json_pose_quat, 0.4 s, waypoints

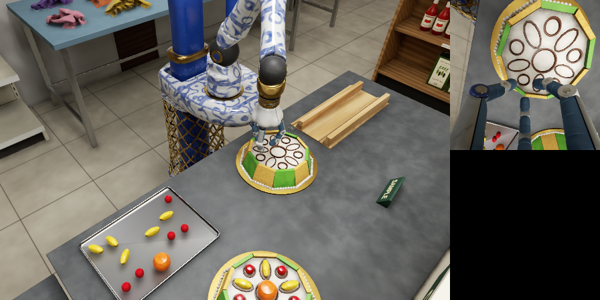R 440 -182 962, 0 0 -100, 100 -8 0, 33, tips 0 -25 147, 21 12 147, -21 12 147. Base. Camera 933 -805 1675, -53 50 -69, 68 74 1
{"arm": {"position": [0.440, -0.182, 0.962], "rotation": [0.001, -0.734, -0.679, 0.001], "gripper": 0.033, "thumb": [0.000, -0.025, 0.147], "index": [0.021, 0.012, 0.147], "middle": [-0.021, 0.012, 0.147]}, "base": [0.000, 0.000, 0.000]}

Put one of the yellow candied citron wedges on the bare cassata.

{"arm": {"thumb": [0.000, -0.024, 0.146]}, "base": [-0.002, -0.098, 0.000]}
